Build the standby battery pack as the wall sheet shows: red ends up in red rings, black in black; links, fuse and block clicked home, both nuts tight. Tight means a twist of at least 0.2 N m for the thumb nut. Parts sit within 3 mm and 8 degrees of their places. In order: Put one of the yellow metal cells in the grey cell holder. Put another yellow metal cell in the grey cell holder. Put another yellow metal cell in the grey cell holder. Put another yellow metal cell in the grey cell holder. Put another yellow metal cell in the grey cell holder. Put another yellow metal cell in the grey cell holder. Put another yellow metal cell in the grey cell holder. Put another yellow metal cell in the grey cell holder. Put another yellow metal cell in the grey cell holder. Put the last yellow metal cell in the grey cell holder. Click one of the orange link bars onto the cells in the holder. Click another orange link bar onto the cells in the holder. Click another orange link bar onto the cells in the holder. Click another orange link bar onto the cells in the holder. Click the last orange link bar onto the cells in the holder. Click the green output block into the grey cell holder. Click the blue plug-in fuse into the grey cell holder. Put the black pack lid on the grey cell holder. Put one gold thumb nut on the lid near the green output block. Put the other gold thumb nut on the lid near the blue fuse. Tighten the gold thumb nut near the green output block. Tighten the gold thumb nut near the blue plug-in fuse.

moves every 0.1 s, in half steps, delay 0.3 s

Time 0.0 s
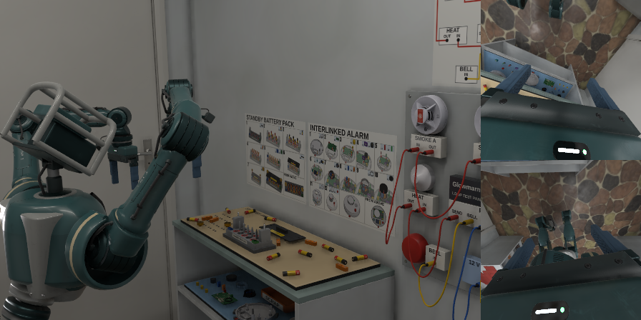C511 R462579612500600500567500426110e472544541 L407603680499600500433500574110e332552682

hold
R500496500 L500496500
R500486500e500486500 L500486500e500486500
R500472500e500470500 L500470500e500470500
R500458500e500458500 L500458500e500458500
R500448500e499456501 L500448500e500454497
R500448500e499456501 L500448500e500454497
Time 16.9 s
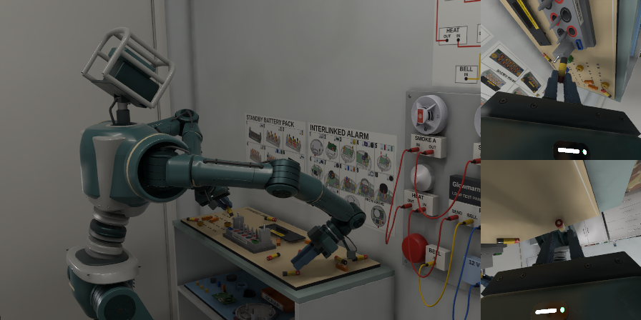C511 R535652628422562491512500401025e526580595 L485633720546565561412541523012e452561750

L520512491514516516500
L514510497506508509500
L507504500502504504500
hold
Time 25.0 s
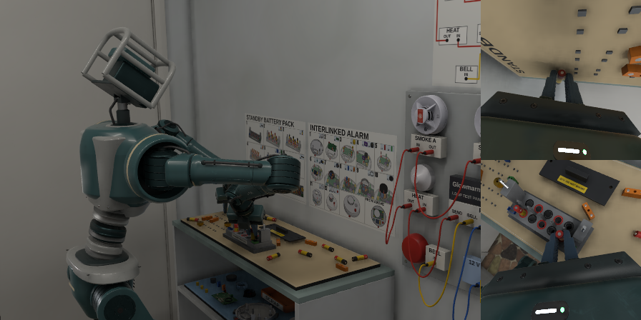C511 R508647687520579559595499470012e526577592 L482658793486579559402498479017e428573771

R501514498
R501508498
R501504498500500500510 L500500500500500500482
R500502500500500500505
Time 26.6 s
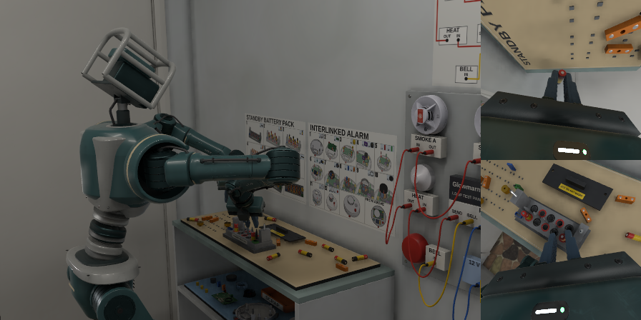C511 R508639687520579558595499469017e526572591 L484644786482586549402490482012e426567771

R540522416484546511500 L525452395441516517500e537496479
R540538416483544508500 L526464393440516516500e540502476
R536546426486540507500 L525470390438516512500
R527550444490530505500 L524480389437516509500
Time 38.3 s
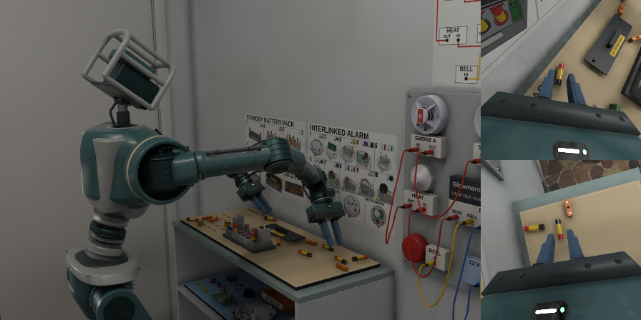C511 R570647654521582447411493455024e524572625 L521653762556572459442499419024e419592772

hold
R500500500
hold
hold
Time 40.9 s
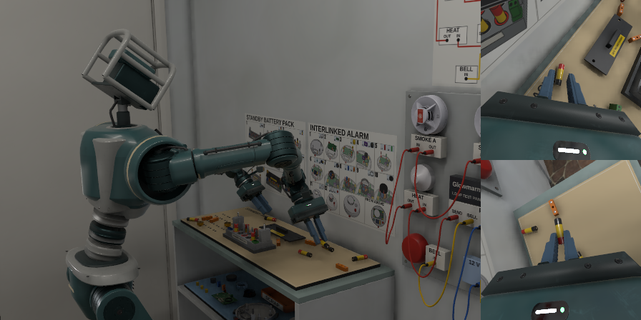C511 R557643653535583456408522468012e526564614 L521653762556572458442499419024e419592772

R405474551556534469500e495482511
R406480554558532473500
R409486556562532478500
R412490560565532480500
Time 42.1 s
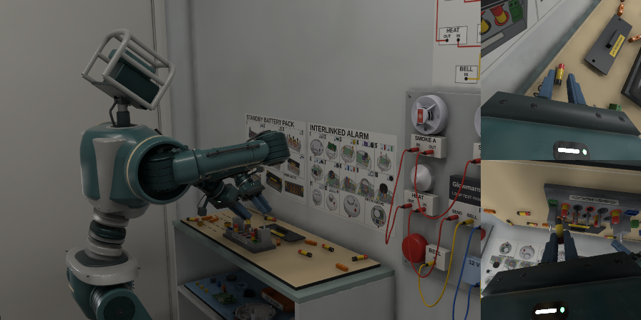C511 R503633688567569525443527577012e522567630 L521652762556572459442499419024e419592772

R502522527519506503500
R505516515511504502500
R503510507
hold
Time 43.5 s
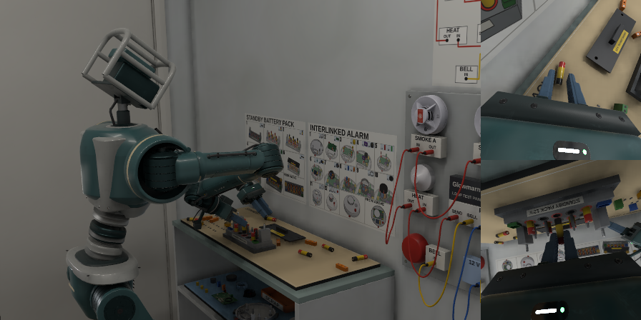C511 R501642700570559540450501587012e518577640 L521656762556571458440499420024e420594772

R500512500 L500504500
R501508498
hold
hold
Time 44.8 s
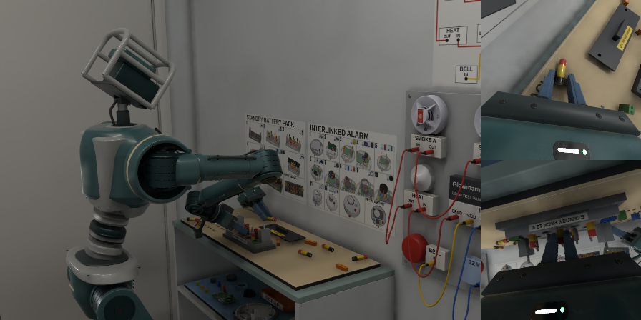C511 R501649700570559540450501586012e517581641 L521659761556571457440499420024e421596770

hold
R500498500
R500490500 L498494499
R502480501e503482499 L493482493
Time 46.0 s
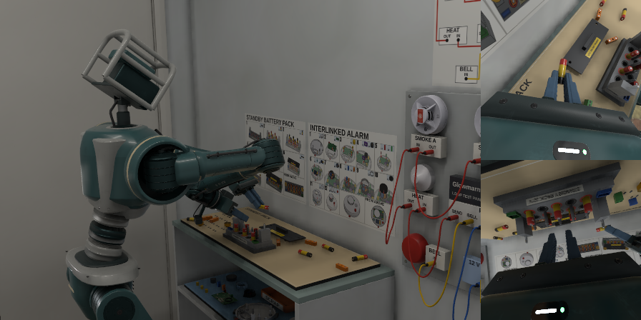C511 R503636699570560539450501587023e519574638 L513642750556572459440502420012e411585777

R603492443500506504500 L464474427569536485500
R609496437497506505500 L470480433572540487500
R612504437497506505500e507486386 L472490439576540492500
R612506437498506503500e499488395 L474490445579542496500
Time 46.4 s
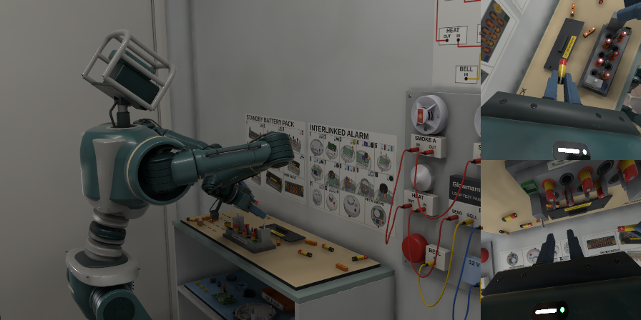C511 R518632690570562537452501588024e524567623 L504632733558578476428535440012e406572778

R612512437498506503500e493494407 L477494447580542502500
R609516437497504505500e490502415 L479498448579542506500
R609520437498504506500e488520423 L481506452580542513500
R609524437500506504500e488528430 L482508455578542519500
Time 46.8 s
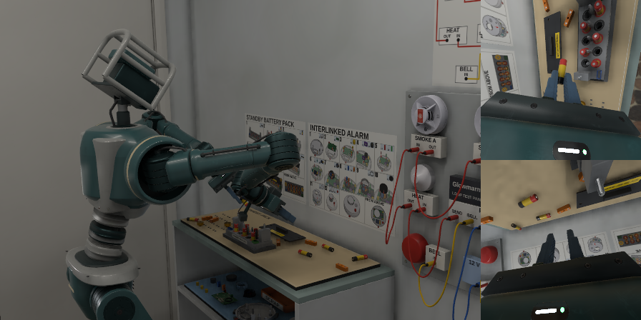C511 R539633679569564533456501590024e526563599 L498630722559581499420558483012e416564775

R604530438498506503500e490524453 L486514460573538523500
R598534444498506503500e492524469 L489516465566534526500
R584538452498504503500e496530481 L495524475558528525500
R571538460498504503500e497526486 L500528481547524523500
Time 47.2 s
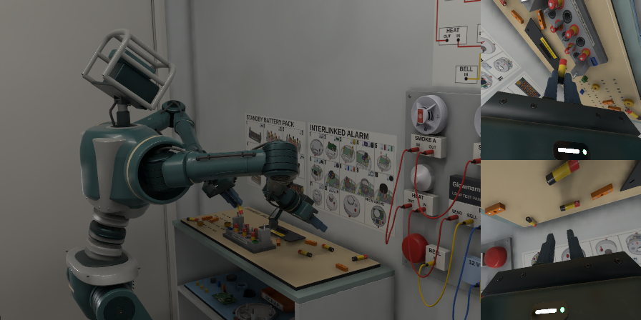C511 R561637666567567530459500591024e524566583 L494630713557578526420545540012e438554761

R553534470 L504534491530516517500
R536536478499502502500 L502540497517508511500
R522524488 L503532502
R512518493 L502524501
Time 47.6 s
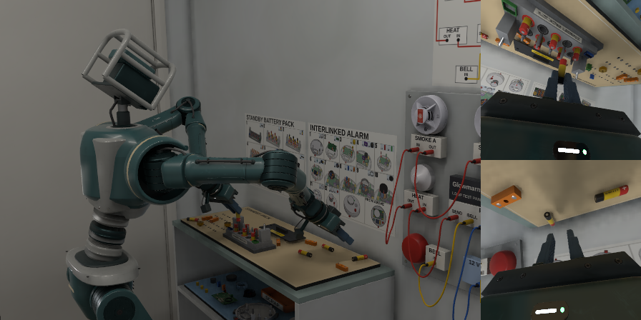C511 R581646654566570526463501593024e523571578 L494635707551571548429504570012e454550741

R504508498 L500512500
hold
hold
R500500500
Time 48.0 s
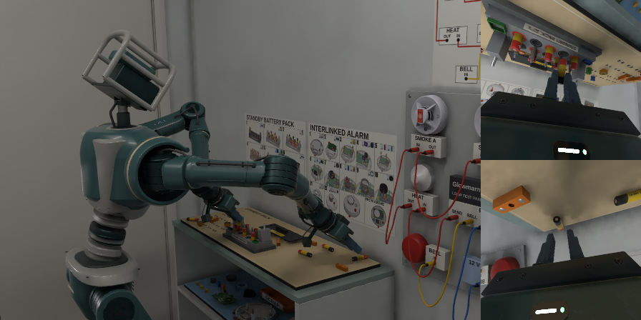C511 R585651652566570526463501593024e523574579 L494641707550571550430499571012e458555737

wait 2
R498510499 L503504502
R498518499499502502500 L507510504
R498526499 L507514504
R500526500 L503514502
R499526497 L502514501
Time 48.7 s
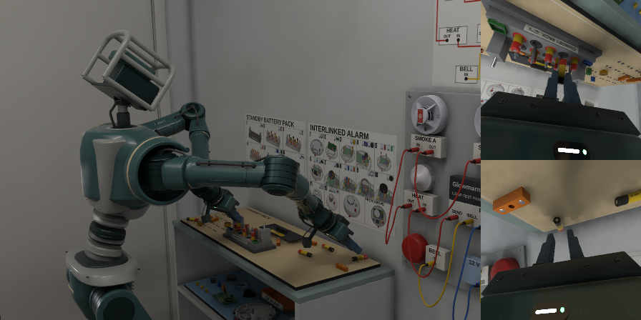C511 R585651652566570526463501593024e523575579 L494641707550571550430499571012e458555737

R500518500 L500514500
R500510500 L500514500
L500512500
L502510501
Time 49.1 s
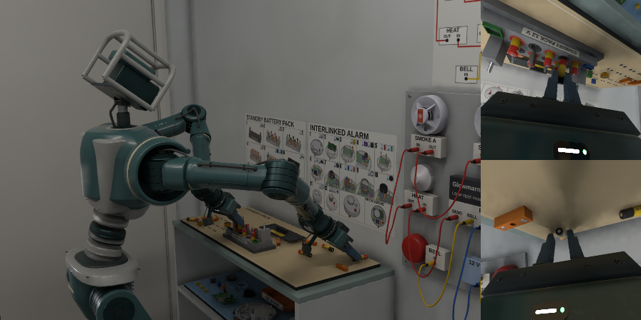C511 R585657652566571525464501593024e524578580 L495644708550571550430499571012e458557737

L500504500
hold
hold
L500508500
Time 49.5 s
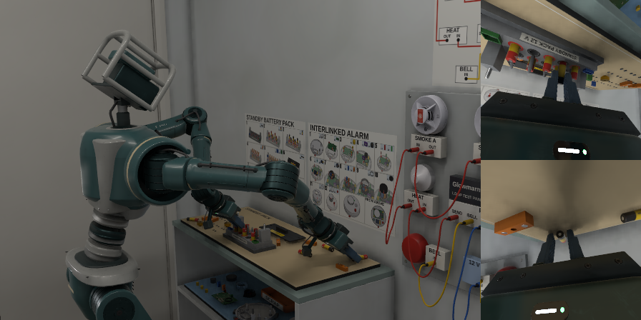C511 R585658652566571525464501593024e524579580 L495646708550571550430499571012e459559737

L500516500
L502518501
L502514501
hold
R500504500500500500475 L502506501500500500510
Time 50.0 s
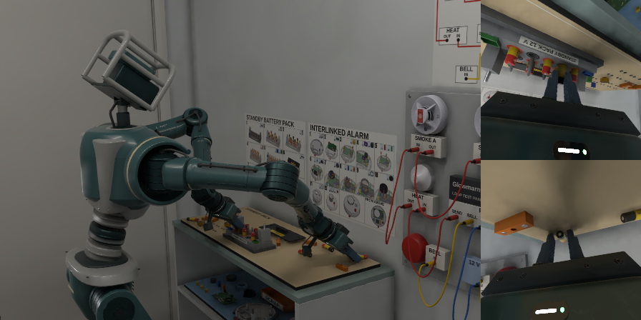C511 R585658652566571525464501593024e524579580 L495648707550571550430499571012e460560736

L502502501500500500505
L500502500
hold
R500502500 L500500500
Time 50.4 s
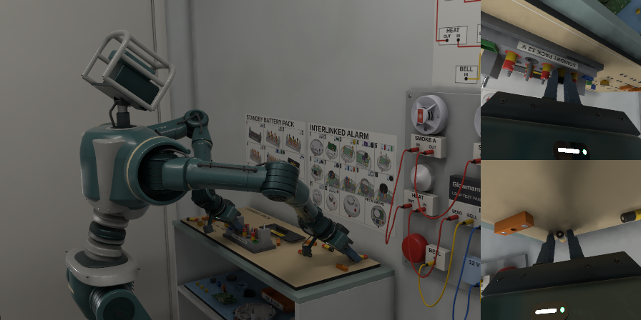C511 R585658652566571525464501593023e524579580 L495650708550571550430499571014e460561736

R499494502497498501500e503488507 L500490500
R496480502496494500500 L500478500
R490456508491488496500 L500462500
R481436511483482494500e495474485 L499452502498498499500
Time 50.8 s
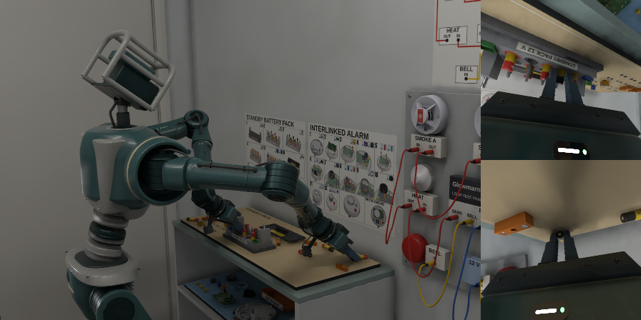C511 R585658652566570525464501593012e524579580 L495650708550571550430499571017e460562736

R469420518472468489500 L491456511488492492500
R458416525460456484500 L481468526476486485507
R445420534454446480500e495456497 L466478545464478479500
R437428538448440478500e497460505 L458482558452472474500
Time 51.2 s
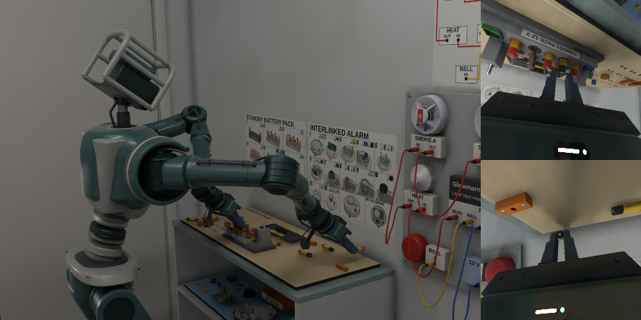C511 R583650653566571525457508590012e523574579 L495643708550571550430499571017e458556737

R435440539446438477500 L452488567445468471500
R434448540444436476500e501464517 L446492572441464474500
R432460539444436476500e502468527 L445500574439464477500
R432468539444436476500 L446500572439462480500
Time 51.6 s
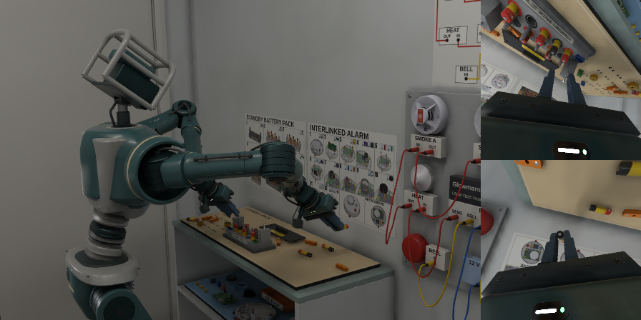C511 R574635658565571527435536567012e522565578 L490638714553574542423521560024e446554754

R432472539442434475500 L443504573437462483500
R430478538442434475500e502470542 L442506575436462485500
R430484538444434473500 L442508575435462489500
R432492539445434474500 L445510571436462492500e316562467
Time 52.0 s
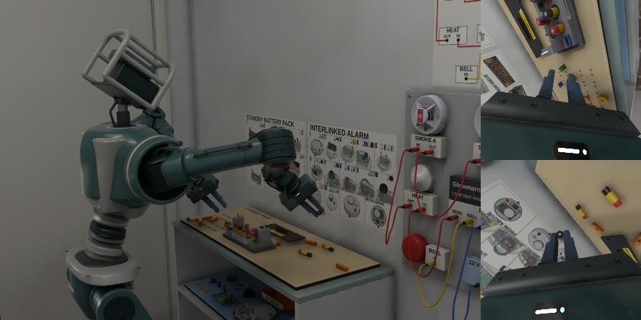C511 R558624667565571529425567505012e522557583 L478637730559578521419556517024e411561776

R432496539445434474500 L445514571438462496500e345554452
R432500539445436474500 L442518575438462500500e378540450
R430506538445436471500 L443520573436464504500e412524455
R429514540445434471500 L446524570436464507500
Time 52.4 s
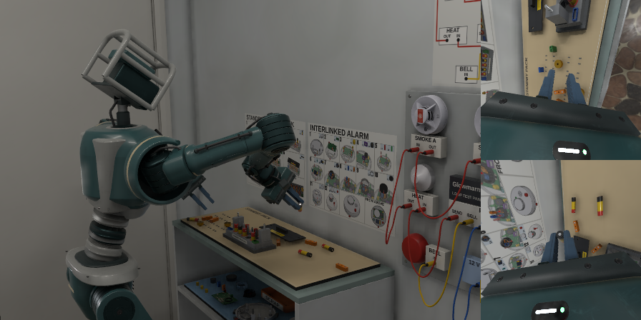C511 R545621674564571530446569452012e522549593 L467639742562579503425560473024e368572776

R432524539446434473500 L451528561442468508500
R433532538446436473500 L459528549450474508500
R442542531452442474500 L466530538460480507500
R452550526461452480500 L474530529469484508500
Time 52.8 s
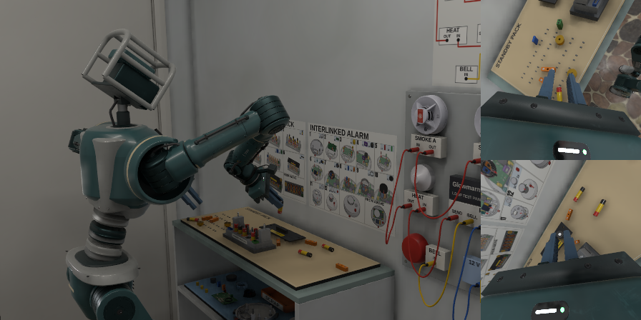C511 R529622684563570532498543410012e519540610 L454643758563576482440533427024e348579766

R469554518473466487500 L484524518478488508500
R482552510485480493500 L492518509488494504500e511492509
R493542503495492497500 L497512505494498501500e507490507
R497530501498498499500 L499506502
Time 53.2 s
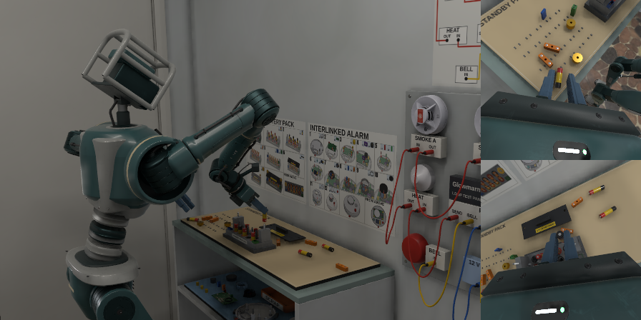C511 R518628690563570534538510408012e513539629 L447648766563572471451508413024e346579765

R500516500
hold
R500500500
hold
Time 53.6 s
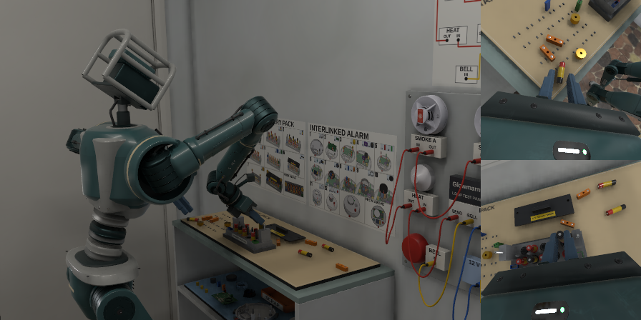C511 R515639692562570534549499413012e513544636 L446652768562571467454499411024e348578766

hold
R498502499 L501508498
R498506496e508512495 L502516497499500502500
R498512496e514522493 L500524496
R499512497e514524493 L500526496
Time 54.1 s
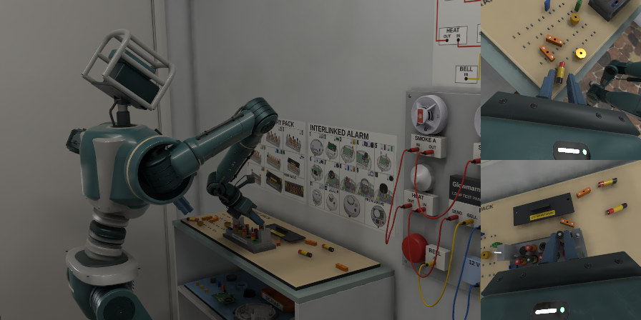C511 R515639692562571534549499413012e513545636 L446652768562571467454499411024e348578766

R500512500 L501522498
R499512502 L500518500
R500514500499500502500 L499510502
R498514499
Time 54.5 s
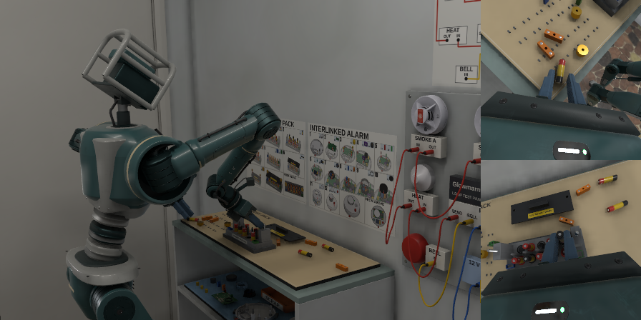C511 R514641691562571534549499413012e515548635 L446656767562571467454498411024e350578768

R501512498
hold
L500500500
hold
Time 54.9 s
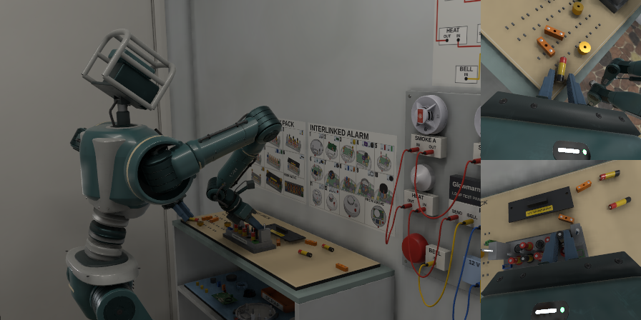C511 R514644691562571534549499413012e516551636 L446658767562571467454498411024e352578768

R500500500
R500506500
R500510500
R500512500
R500508500
R500504500
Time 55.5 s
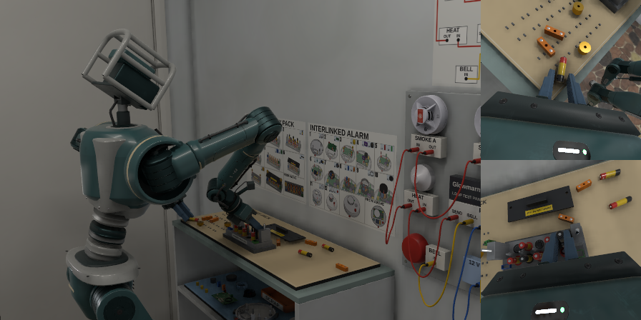C511 R514645691562571534549499413012e516551636 L446658767562571467454498411024e352578768

R500502500500500500510 L500500500502500501475
R500502500500500500505
L500500500500500500500
hold
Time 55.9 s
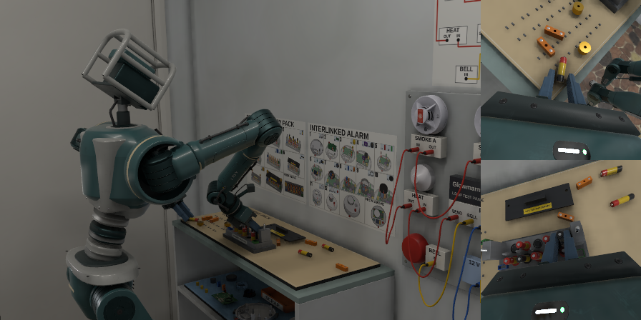C511 R514647691562571534549499413012e516553637 L446658767562571467454498411024e352578768

R500498500 L500498500
R500490500 L501490498
R500476500 L504476498499500502500
R500456500 L507454493497498505500
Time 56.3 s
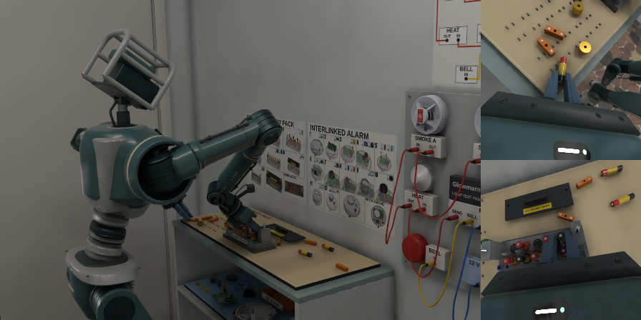C511 R514647691562571534549499413017e516553637 L446658767561572467454498411013e352578768

R500440500502500501500 L512434489494498510500
R505436496505504508500 L521412478491496518500
R514444490510510518507 L531400470487494525500
R530458479519520534500 L543396459484490535500
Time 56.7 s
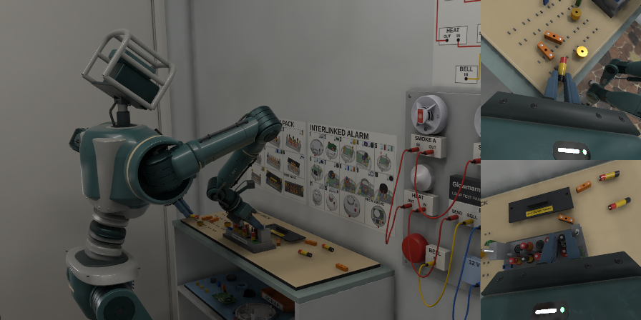C511 R514642691562571534549499413017e516549635 L447654767560573467455497411012e350578767

R543470470525530547500e537514362 L551404450482488543500
R555486462526538560500e532536354 L558416442482486550500
R560498458524542566500 L561428439483484553500
R560508458522546566500 L564440434486482558500
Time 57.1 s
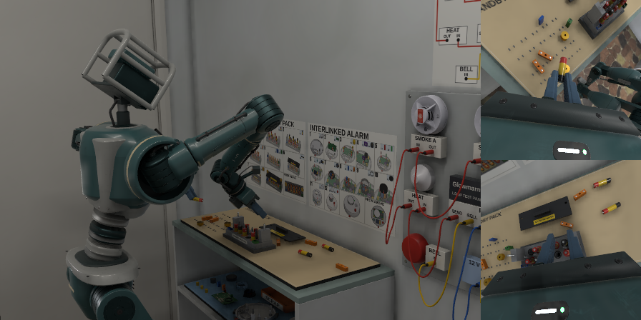C511 R517631689554576535542511410024e518542621 L452634761548579463461482410012e353576769

R559516457514548566500 L565452432489480562500
R560524455510550566500 L567466429493478562500
R557530456504550567500 L569478430498476563500e666454479
R554538456498548565500 L569492430501478565500e666462460
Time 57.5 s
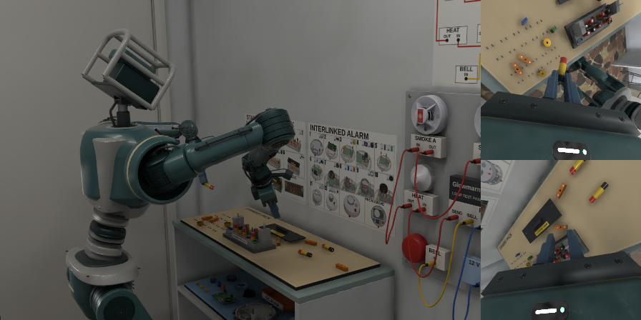C511 R528630681528589537502538408024e522549594 L465619750520589458482462409012e379569778

R549546460494546561500 L568502432504478564500e664476441
R542552465491540551500 L566518431509480563500
R533554471489532543500 L564532434515482562500
R523552479491524532500 L560550441518484557500
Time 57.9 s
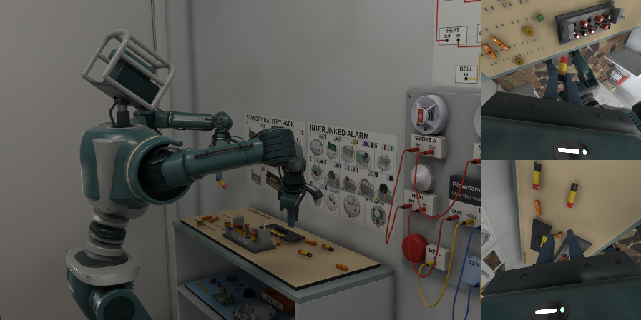C511 R540636672497593536453531417024e523559584 L479613736485589457516460410012e413560775

R517546485492518523500 L554566449518486550500
R510536492496510514500 L540576459516490539500
R505522496498504506500 L527578472512492529500
R501512498499502502500 L514572485508496517500
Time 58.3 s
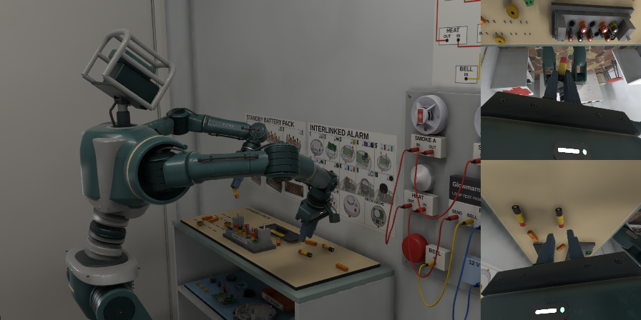C511 R548646665475591534428506431024e525569588 L492619723452579461542482411012e445563757

L506560494505498508500
L502542501
L501526503
L501512503
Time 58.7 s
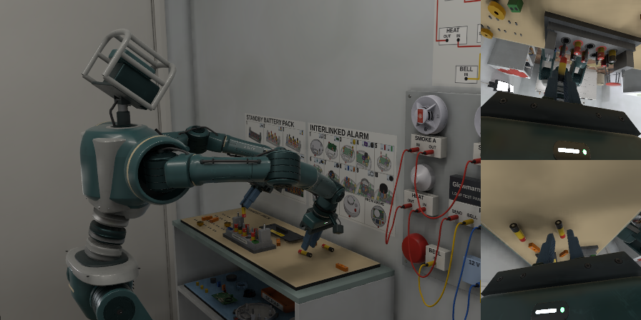C511 R549652664471590533425500434024e526573590 L499634716437569465549500413012e460577738

hold
hold
hold
hold
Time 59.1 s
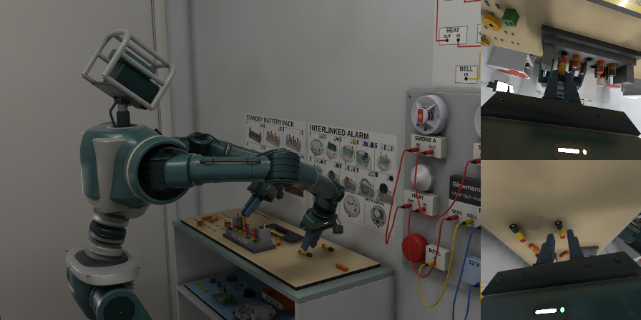C511 R549652664471590533424499434024e526573590 L499640717437569465549501413012e461581736

R500508500 L496504500
R500516500 L494508498
R499522502 L496510500502500501500
R499522502 L498510499
R500522500 L498512499
R500518500 L498514499
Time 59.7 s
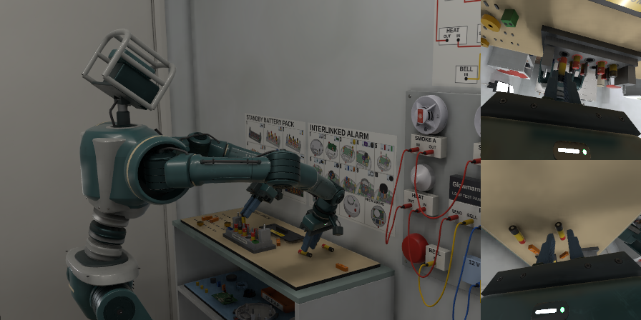C511 R549653664471590533425499434024e526574590 L498641717437569465549501413012e461581737

R500508500 L500514500
R500502500 L500514500
hold
hold
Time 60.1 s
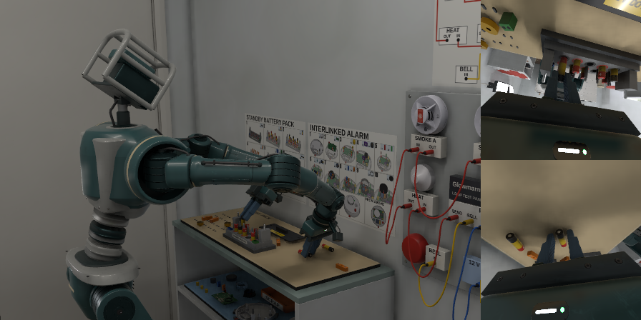C511 R549658664471590533425499434024e526576591 L498644716436569466549502413012e461583736

L500500500
hold
L500502500
L500508500
L500516500
L500518500
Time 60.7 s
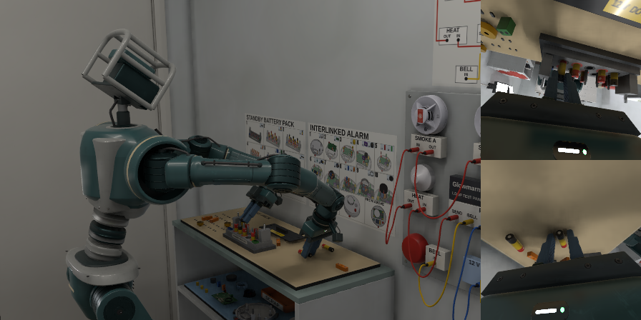C511 R549658664471590533425500434024e526576591 L498645716437569466549502413012e461584736

L500514500
L500508500
R500500500500500500475 L500504500500500500510
L500502500500500500505
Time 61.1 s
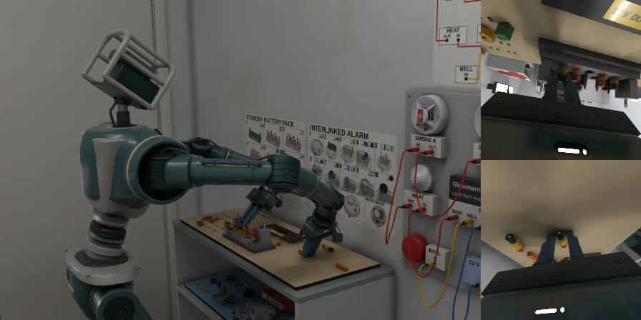C511 R549658664471590533425499434024e526576591 L498648716437569466549502413012e461586735

hold
L499500502
L499498502
R494492498499498497500 L500490500
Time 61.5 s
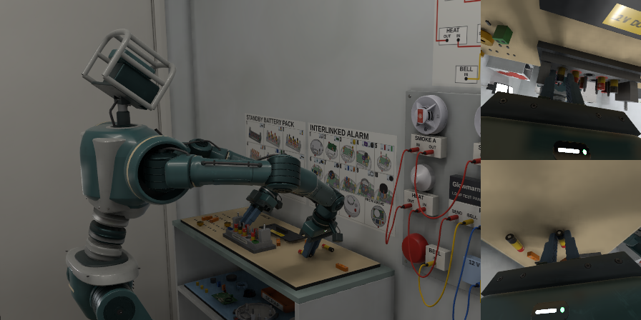C511 R549658664471590533425500434013e526576591 L498649716436569466549502413022e461586734

R486482496500498496500 L501478498
R474468495502496489500 L501458498
R460456496505492482500 L502442501
R445446500505486470500e484438454 L498430506502498494500
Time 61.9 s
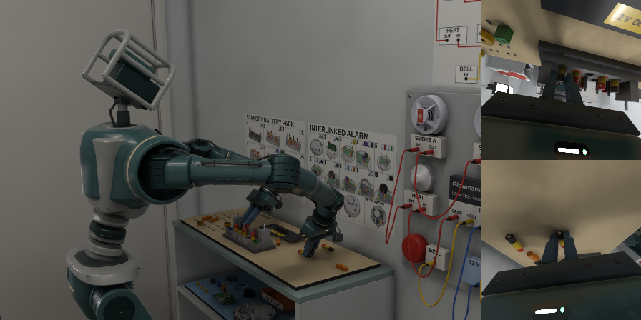C511 R549658664471590532425500434012e526576591 L497649716436569466549502413017e461586735

R431440508507480459500e481444452 L496426514503496485500
R423444517506474449500e483456463 L492436531508492469500e442414582
R419452522504470443500e489474481 L491454544511488457500e420414594
R422460528500470438500e500474514 L489472547511486453500
